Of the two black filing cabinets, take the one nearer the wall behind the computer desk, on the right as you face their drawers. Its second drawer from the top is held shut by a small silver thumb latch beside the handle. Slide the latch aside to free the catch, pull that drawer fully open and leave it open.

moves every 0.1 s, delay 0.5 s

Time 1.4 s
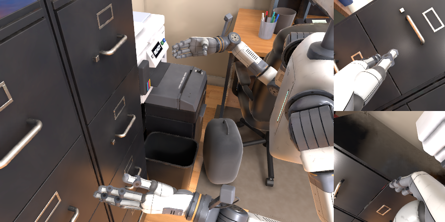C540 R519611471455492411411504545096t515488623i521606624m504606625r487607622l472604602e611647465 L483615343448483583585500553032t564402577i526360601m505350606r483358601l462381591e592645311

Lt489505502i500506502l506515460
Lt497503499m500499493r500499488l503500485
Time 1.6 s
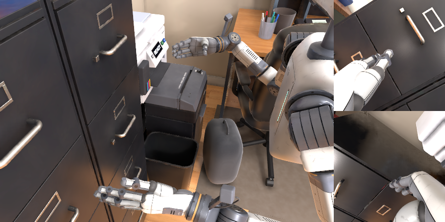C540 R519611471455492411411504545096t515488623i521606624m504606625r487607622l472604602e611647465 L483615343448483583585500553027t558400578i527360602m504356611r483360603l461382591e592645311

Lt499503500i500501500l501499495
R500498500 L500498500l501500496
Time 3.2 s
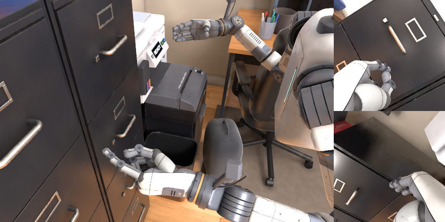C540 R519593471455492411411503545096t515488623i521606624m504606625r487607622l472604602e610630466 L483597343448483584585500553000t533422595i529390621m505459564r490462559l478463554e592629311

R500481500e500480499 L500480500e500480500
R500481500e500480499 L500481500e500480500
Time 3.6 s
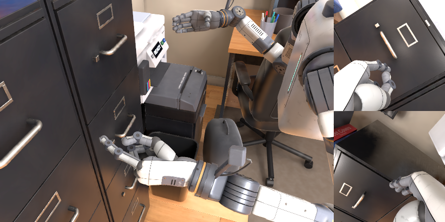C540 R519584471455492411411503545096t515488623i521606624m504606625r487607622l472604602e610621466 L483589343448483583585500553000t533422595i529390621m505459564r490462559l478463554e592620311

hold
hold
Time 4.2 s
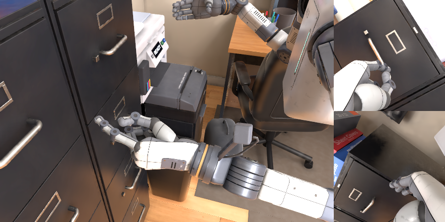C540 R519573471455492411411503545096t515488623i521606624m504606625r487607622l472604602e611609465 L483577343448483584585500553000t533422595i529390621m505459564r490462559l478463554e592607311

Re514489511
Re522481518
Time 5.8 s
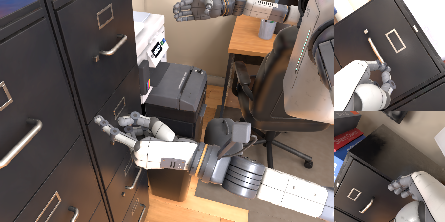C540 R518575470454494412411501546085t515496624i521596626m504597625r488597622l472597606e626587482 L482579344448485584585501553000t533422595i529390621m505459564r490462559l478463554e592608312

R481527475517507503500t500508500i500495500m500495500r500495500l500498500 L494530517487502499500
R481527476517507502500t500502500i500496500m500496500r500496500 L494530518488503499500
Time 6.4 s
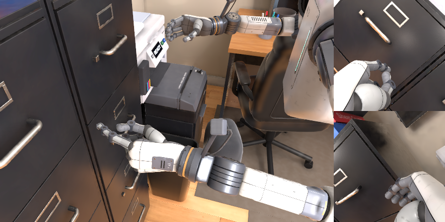C540 R506591455442517421419477554045t515516625i521576626m504576625r488577622l473576609e621594479 L478596354450507587587512549000t533422595i529390621m505459564r490462559l478463554e588609313

R484530477518506500500t500500501i500502500m500501500e472512493 L496530516488504500500
R484528477517506500500t500498501m500501501e474517487 L495530516488504500500
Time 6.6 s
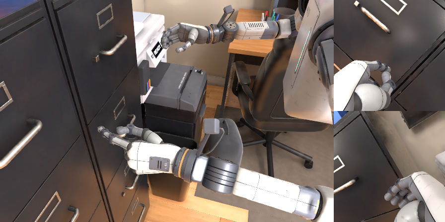C540 R502597450437526427423469555039t515520625i521574626m504574625r488575622l473576609e617594481 L477603358452515587588515546000t533422595i529390621m505459564r490462559l478463554e586610313

R483528477518505499500e475519483 L496530516488504499500
R484527479518505499500 L497529515488504499500
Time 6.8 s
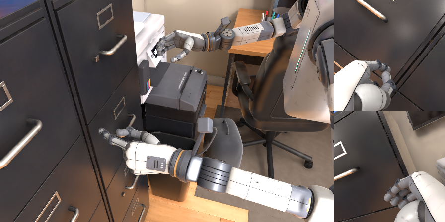C540 R497603446434534433425461554038t515519624i521572626m504573625r488573622l473575609e611592485 L476610362454523586589519542000t533422595i529390621m505459564r490462559l478463554e584611314

R485527479518505499500 L497530515488505500500
R485527478518505498500 L497530515488505500500
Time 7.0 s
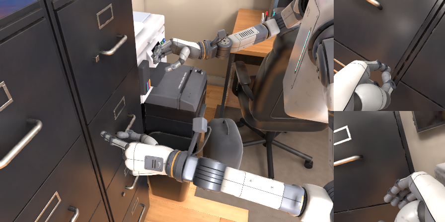C540 R493609441430541441428453551032t515523624i521570625m504571624r488573622l473575609e604593485 L475617365457532584590522538000t533422595i529390621m505459564r490462559l478463554e582612316

R485527479518505498500 L497529514488505500500
R485526480518505498500 L498529514488506500500
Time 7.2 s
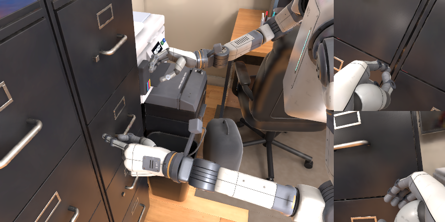C540 R491614438428547448430447549031t515525624i521570625m504571625r488573622l473575609e598597482 L475622368459538583591525534000t533422595i529390621m505459564r490462559l478463554e579613316

R486526480518504497500 L498529514488506500500
R487525480517504497500 L498529513489506500500
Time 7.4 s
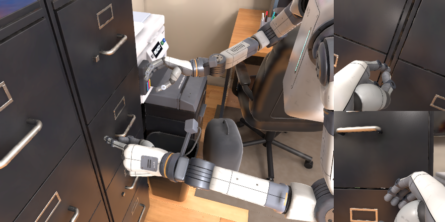C540 R486622433427555460432441543035t515522624i521572625m504572625r488573622l473575609e593601478 L474631372462547580592528528000t533422595i529390621m505459564r490462559l478463554e577614318

R488524482516504497500 L499527512490506500500
R489521484515504497500 L499524510491505500500
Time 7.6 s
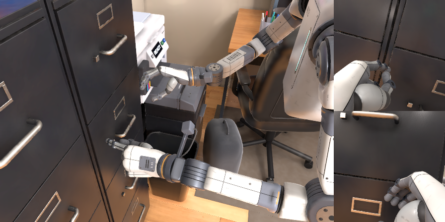C540 R483629428426561471433436537036t515522624i521572625m504572625r488573622l473575609e588605472 L473638375465554576593530521000t533422595i529390621m505459564r490462559l478463554e574614319

R492518487512503497500 L499519508492504500500
R495514490509502497500e487500485 L499514507494503500500
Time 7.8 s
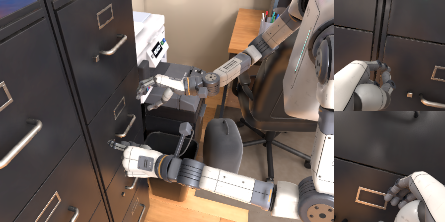C540 R479635424426565483433432531036t515522624i521572625m504572625r488573622l473575609e584608466 L473644379469561573594531514000t533422595i529390621m505459564r490462559l478463554e571615319

R496509493506501498500e489498491 L499510505496502500500
Re494498496
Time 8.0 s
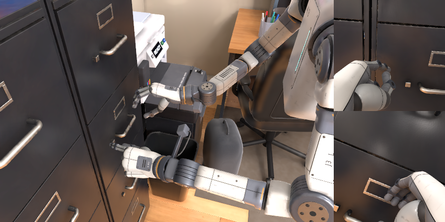C540 R476641421428569494432430524036t515522624i521572625m504572625r488573622l473575609e579610460 L472651381472567569594532507000t533422595i529390621m505459564r490462559l478463554e568615320

hold
hold
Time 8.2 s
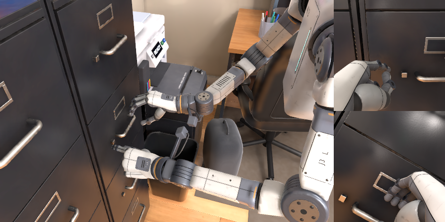C540 R474645417429570504431430517036t515522624i521572625m504572625r488573622l473575609e575611454 L472657384475572565595533501000t533422595i529390621m505459564r490462559l478463554e565615321

hold
R494505506t500505500i500496501m500495500r500495500l500495500 L496501501500501500500
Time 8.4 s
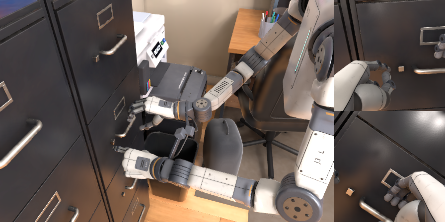C540 R473648416430571509430430515036t515522624i521572625m504572625r488573622l473575609e573612450 L472659385476574563594533498000t533422595i529390621m505459564r490462559l478463554e563616323

R488511511 L493502502
R487513510t500505500i500496500m500495500r500495500l500495500 L490501503
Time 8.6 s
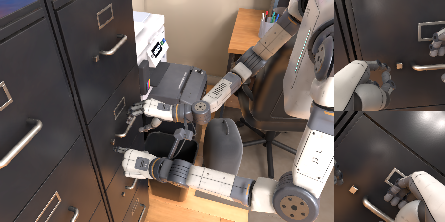C540 R472650415431572512429430512036t515522624i521572625m504572625r488573622l473575609e571611449 L472661385477576561594533496000t533422595i529390621m505459564r490462559l478463554e562615323

R489513505t500505500i500493500m500495500r500494500l500495500 L490500505
R492514502t500504500i500493500m500495500r500495500l500495500 L493500506
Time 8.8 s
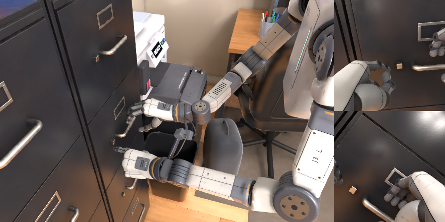C540 R472650415431572512429430513036t515522624i521572625m504572625r488573622l473575609e571611449 L472661385477576561594533496000t533422595i529390621m505459564r490462559l478463554e562615323

R495513501t500504500i500494500m500495500r500494500l500495500 L496500507
R497510500500500499500t500504500i500493500m500494500r500494500l500495500 L498500509
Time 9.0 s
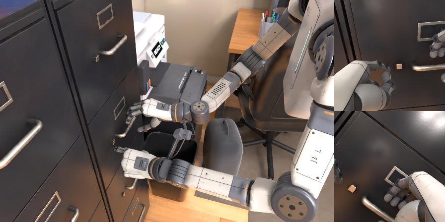C540 R471651417431572512429430513032t515524624i521571626m504570626r488571622l473573609e571611449 L471661386477575561594533495000t533422595i529390621m505459564r490462559l478463554e561615323

R498506500t500504500i500499500m500495500r500494500l500495500 L500499511
Rt499504500i500499499m500494500r500494500l500495500 L502499512
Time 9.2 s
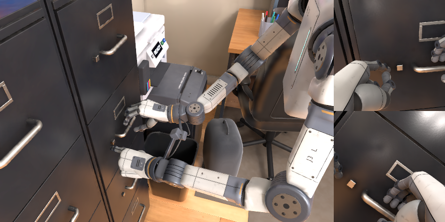C540 R468654419431572512429430513026t515527624i521568626m504567625r488568622l473570609e569610448 L469662387477576561594533495000t533422595i529390621m505459564r490462559l478463554e559615323

R500501500t499505500m500494500r500494500l500501500 L504500512i501497499
Rt500505500m500494500r500494500 L505500515
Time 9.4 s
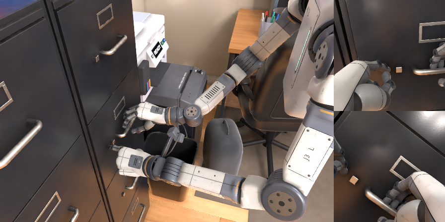C540 R466657419431572512429430513019t515529624i521564626m504564626r488564622l472566609e567610445 L468662388477576561594532495000t533422595i529390621m505459564r490462559l478463554e557615324

R499500500t500505500m500494500r500495500 L505500517i503497499
R499499500t500505500r500499499 L505500517
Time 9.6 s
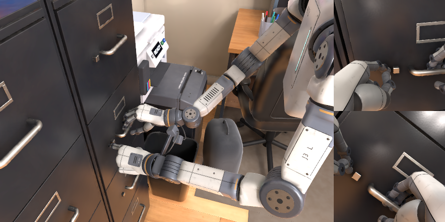C540 R465659419432572512429431513014t516532625i521562626m504561626r488560622l472564609e566609444 L467662390477576561594532495000t533422595i528392622m505459564r490462559l478463554e557615326

R499499500t500505500 L505500517500502500500
Rt500503499i500498500m500498499r500498499l500499500 L505500518i508499500
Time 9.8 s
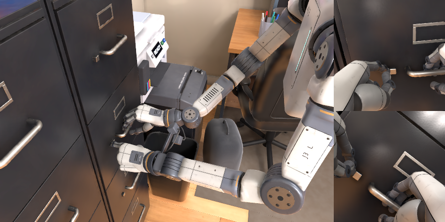C540 R465659419432572512429431513011t515534625i521562626m504557626r488557622l472563610e565609443 L468662392477575561594533496000t533422595i526392622m505459564r490462559l478463554e558616329

R499499500t502513494i500493498m500496497r500498499 L504500517i510500500
Rt503524487i499487495m501492495r501497499l500498500 Li512502501
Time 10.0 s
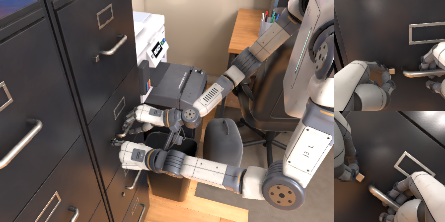C540 R465659419432572512429431513005t515537625i521562625m504553626r487554622l472564609e565609443 L469662394476575561594533497000t533422595i524391621m505459564r490462559l478463554e560617332

Rt504529483i499484493m501491495r501495498l501498500 Li514503501
Rr501496498l501498500 Li515504502
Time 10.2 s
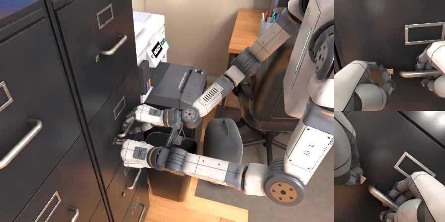C540 R465659419432572512429431513002t515540625i521562625m504551626r487553622l472564609e565609443 L470662396475575561594533498000t533422595i521389621m505459564r490462559l478463554e561618334

Rt503523486r500497499l500498499 Li516505502
R501499500 L502499513i516505502
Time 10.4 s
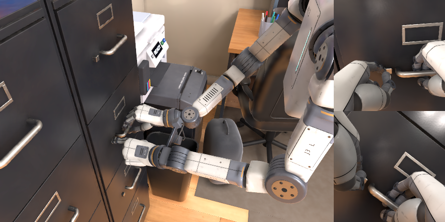C540 R465659419432572512429431513000t515542624i521561625m504551626r487553622l472564609e565609443 L470662397474575561594533499000t533422595i519387620m505459564r490462559l478463554e563618336

R503499500i499485494 L503499514i517506502
R506499499l501499500 L505498515i517506502
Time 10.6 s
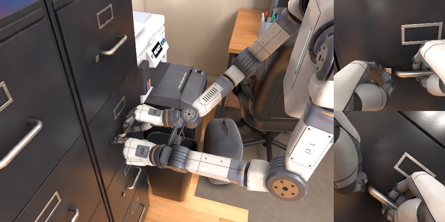C540 R465659419432572512429431513000t516549621i521558624m504549624r488552621l472563609e565609443 L471662397474575561594533500000t533422595i519387620m505459564r490462559l478463554e563618338

R510499498m500492496r501497499l501499500 L509498514i518507502
R514499496t503523487 L512498512i518509502
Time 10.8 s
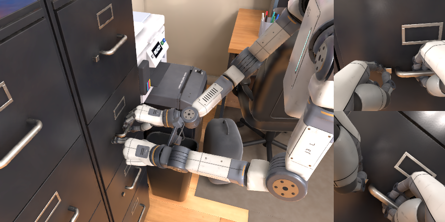C540 R465659419432572512429431513000t516550621i521558624m505549624r488551621l473562609e565609443 L470662397474575561594533500000t533422595i520387620m505459564r490462559l478463554e564618338

R518499495 L515497508i519510503
R522499494 L518497503i519512504
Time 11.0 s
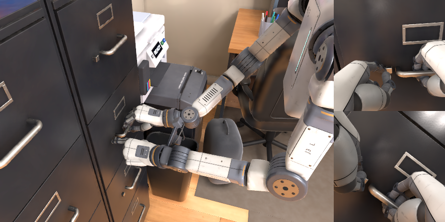C540 R465659419432572512429431513000t516550620i521558624m505549624r488551621l472561609e565609443 L470662397474575561594533500000t533422595i521387620m505459564r490462559l478463554e564618338

R526498493 L520497493i519513504
R527498493e516506508 L521497482i517516504
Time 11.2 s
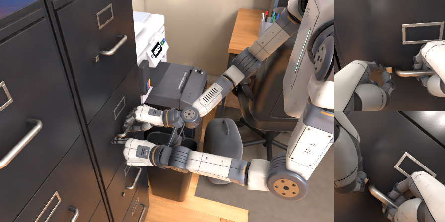C540 R465659419432572512429431512000t516550620i520558624m505549624r487551621l472562609e565609443 L471662397474575561594533501000t533422595i521386620m505459564r490462559l478463554e564619338

R526498494t504523486e515505507 L521496469i515514502
R524498494500501500500l500499500e515505506 L522496459i512512501
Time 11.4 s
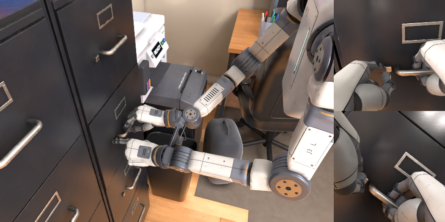C540 R466659418432573512429431512000t516551620i520559625m504550625r488552622l472563609e566610444 L472663397474575561595532501000t533422595i522383618m505459564r490462559l478463554e566619338

R527498493 L523496453i506508501
R531498492499501499500 L520495449i492494500
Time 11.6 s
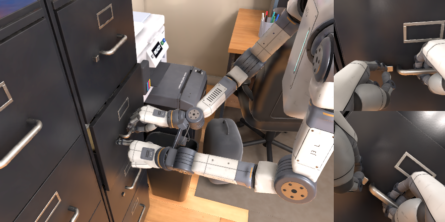C540 R470659417432573512428431512000t516551620i520559625m504550625r488552622l472562609e568611445 L475663394475575561595532500000t533422595i526385620m505459564r490462559l478463554e568619336

R536498491 L518495447i487490499
R540497490499501499500l500498500 L514495446i488491499
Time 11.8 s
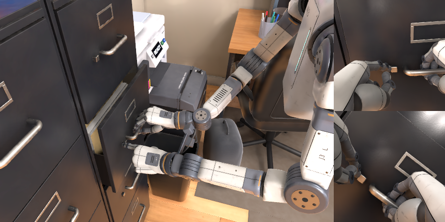C540 R475659415432573512428431512000t516550621i520558624m504549624r488551621l473562609e572612446 L479662388475575561595532499000t533422595i534391622m505459564r490462559l478463554e571618330

R545497488499501498500 L510494447i494496499
R549497487e527503505 L507494453i497499499
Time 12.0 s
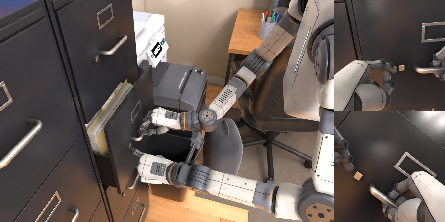C540 R480659414433573512428432512000t516550621i520558624m504549624r488551621l472562609e575613448 L484661379476575561594533497000t533422595i543400622m505459564r490462559l478463554e573615319

R552497487499501499500l501497499 L505494462
R554497486499501498500 L504495473
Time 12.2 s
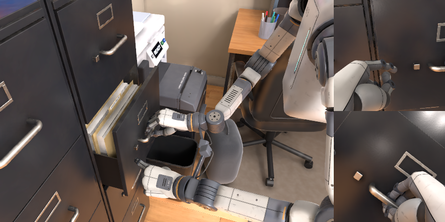C540 R486659412434574511427433513000t516550621i520558624m504549624r488551621l472562609e579614449 L488660367476575561594533496000t533422595i539396623m505459564r490462559l478463554e574608306

R555496486499501498500 L502497485
R555496486499501498500l500498500
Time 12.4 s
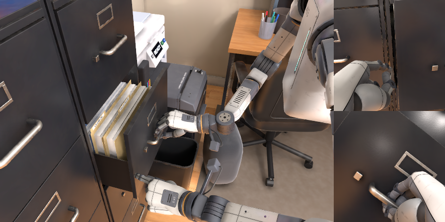C540 R494659409435575511426434513000t516550621i520558624m504549624r488551621l472562609e584615450 L490659356476575562594533495000t533422595i531391622m505459564r490462559l478463554e571598294

R552496487499502498500e526499498
R549496488r500497499 L501500501
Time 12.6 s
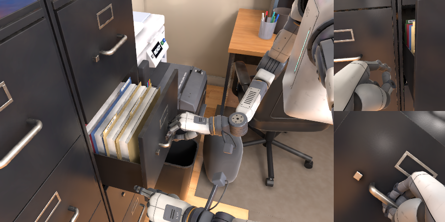C540 R502659407435576511426434513000t516550621i520558624m504549624r488551621l472562609e589616450 L492658348477575562594533495000t533422595i530391621m505459564r490462559l478463554e567588287

R545496490499501499500t503524485
R540496491499501499500l501497499
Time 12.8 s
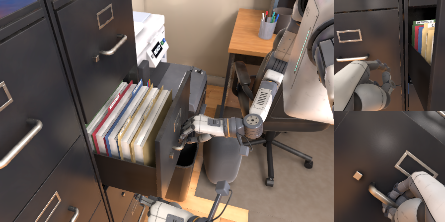C540 R515659403437577510424436513000t516550621i520558624m504549624r488551621l472561609e595616451 L492657341477575562594533495000t533422595i529391621m505459564r490462559l478463554e565583284

R533496493
R527496495
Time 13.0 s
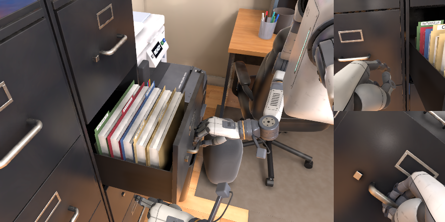C540 R526660399439578510423438514000t516550621i520558624m504548624r488551621l472561609e602617450 L492657341477575562594533495000t533422595i529391621m505459564r490462559l478463554e564582283

R521496497l500498500
R517496498
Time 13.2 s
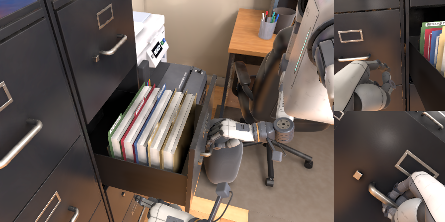C540 R536660396440579510422439514000t517550621i520558624m504548624r488551621l472561609e607616449 L492657341477575562594533495000t533422595i529391621m505459564r490462559l478463554e564582283

R513496499
R511496500m501493497e503499500
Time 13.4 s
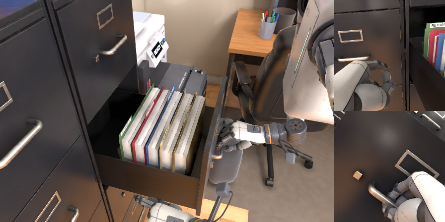C540 R544660394441580509421440514000t517550621i520558624m504548624r488551621l473561609e611616448 L492657341477575562594533495000t533422595i529391621m505459564r490462559l478463554e564582283

R508496501l501497499e501500501
Rt503523486m501492495r501495498l500496499
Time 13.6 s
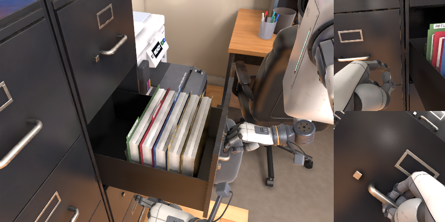C540 R548660392441580509421440514000t517550621i520558624m504548624r488551621l473561609e614615447 L492657341477575562594533495000t533422595i529391621m505459564r490462559l478463554e564582283

Ri500484493m501491495
Rl500497499
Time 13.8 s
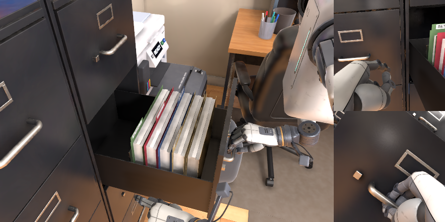C540 R551660392440580509421440514000t517550621i520558624m504548624r488551621l472561610e616615447 L492657341477575562594533495000t533422595i529391621m505459564r490462559l478463554e564582283

Rl501496499
hold
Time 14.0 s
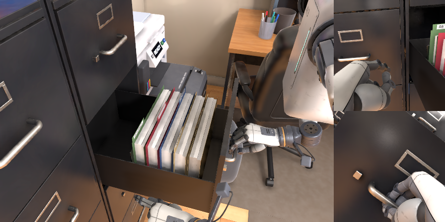C540 R551660391440580509422440514000t517550621i520558624m504549624r488551622l472561610e616615446 L492657341477575562594533495000t533422595i529391621m505459564r490462559l478463554e564582283

Rl500497499 L502499500
hold
hold
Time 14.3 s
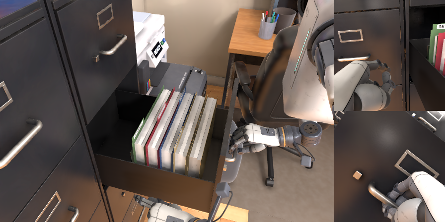C540 R551660391440580509421440514000t517550621i520558624m504549624r488551622l472561610e615615447 L492657341477575562594533495000t533422595i529391621m505459564r490462559l478463554e564582283

L501499500
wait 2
R507495502500501500500t501512494i499492497m500496498r500498499l500499500
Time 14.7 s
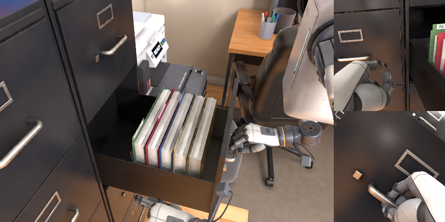C540 R551660392440580509421440514000t517550621i521558624m504548624r488551622l473561609e615615447 L492657341477575562594533495000t533422595i529391621m505459564r490462559l478463554e564582283

R506495503t500499500i500499500m500499500r500499500l500499500
R507495503t500498500i500502500m500502500r500502500l500502500
R508495502t500497500i500504500m500504500r500504500l500503500
R508495500t499488501i500510500m500511500r500510499l500506500
R508494500t498470502i500520500m500525499r500525498l499520499
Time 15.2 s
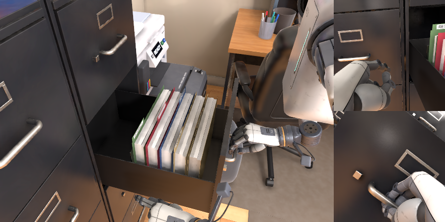C540 R551660392440580509421440514000t517550621i522558624m504548624r488551622l473561609e615615447 L493657341477575562594533495000t533422595i529391621m505459564r490462559l478463554e564582283

R508493500500501500500t498462502i499532499m500536497r501530497l499528498
R506491500t499473501i499523499m502531495l500519499
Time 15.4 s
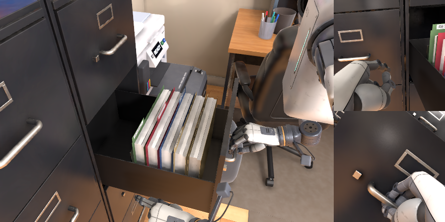C540 R552659392441580509421440514000t517549621i521559625m504549625r488551622l473561609e615615447 L493657341477575562594533495000t533422595i529391621m505459564r490462559l478463554e564582283

R503489501t500488500i499506499m501519497r500511499l500506500
R501487502t500498500i500497500m501513499r500501501l500497501
